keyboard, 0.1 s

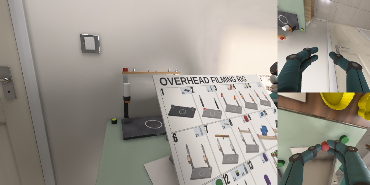R 490 208 318, -14 97 -21, 47 -12 -87, 12, tips 0 -14 144, 12 15 146, -12 15 146. L -336 -265 236, -15 91 40, -93 0 -36, 28, tips 0 23 145, 12 -22 147, -12 -22 147. Base. Head -46 11. Camera 268, 0 18 98, 100 0 0

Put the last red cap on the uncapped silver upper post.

R> a12 r12 w20 k2 x12 thumb 0 1 -1 middle 0 -1 -1 L> x1
